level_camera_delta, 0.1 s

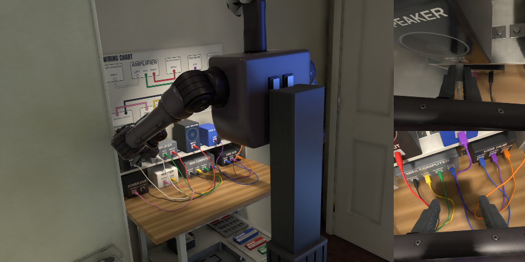R 101 502 1550, -20 83 53, 94 0 35, 60. L -322 536 1416, -61 75 26, 74 44 50, 11. Base. Camera 1565, -2 27 96, 100 7 0

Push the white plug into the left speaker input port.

R500500500500500500500 L495498507501500500490 B500500500
